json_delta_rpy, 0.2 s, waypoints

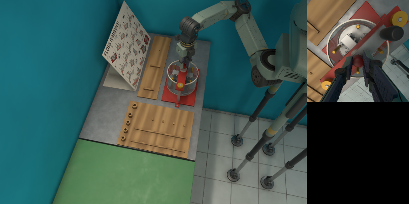R 621 -2 982, 0 0 -100, -66 -75 0, 20. Base. Camera 538 891 2009, 14 -52 -84, -96 -26 0

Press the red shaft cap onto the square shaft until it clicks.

{"arm": {"position": {"x": -0.1, "y": 0.6, "z": -4.7}, "grip": 0.09}, "base": {"forward": 0.2, "left": 0.2, "turn_left": 0.0}}
